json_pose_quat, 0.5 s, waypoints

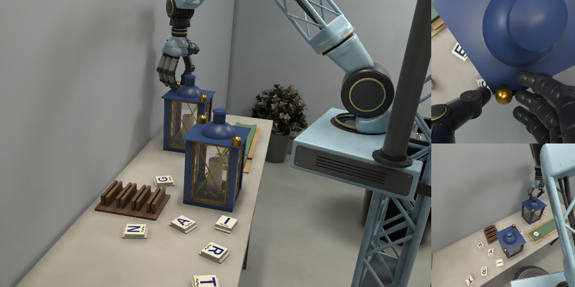R 780 -135 234, 0 0 -100, 26 97 0, 35, tips 0 -30 176, 30 28 178, 0 28 179, -30 27 178. Camera -131 1209 651, 44 -81 -38, -87 -50 7
{"arm": {"position": [0.780, -0.135, 0.234], "rotation": [0.001, 0.131, 0.991, 0.000], "gripper": 0.035, "thumb": [0.000, -0.030, 0.176], "index": [0.030, 0.028, 0.178], "middle": [0.000, 0.028, 0.179], "ring": [-0.030, 0.027, 0.178]}}

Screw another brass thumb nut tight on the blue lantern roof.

{"arm": {"position": [0.780, -0.134, 0.234], "rotation": [0.001, 0.131, 0.991, -0.001], "gripper": 0.024, "thumb": [0.000, -0.025, 0.176], "index": [0.030, 0.023, 0.178], "middle": [0.000, 0.022, 0.178], "ring": [-0.030, 0.023, 0.178]}}
